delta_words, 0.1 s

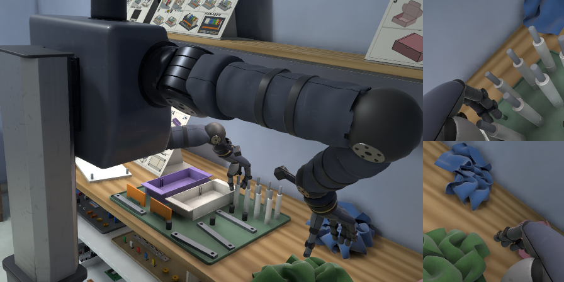R 302 501 805, 0 100 0, 78 0 62, 96, tips 15 -12 123, 21 106 124, 4 106 125, -13 107 122, -28 104 102. L 133 563 1241, 0 100 0, -84 0 -54, 30, tips 15 -25 125, 24 -69 125, 6 -69 125, -10 -41 65, -21 -39 60. Base. Camera 653, 2 31 95, 100 -8 0

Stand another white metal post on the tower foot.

R right 0 L down 12 tipaway 0 close 1t500500500m500500500r500500500l500500500 B500500500
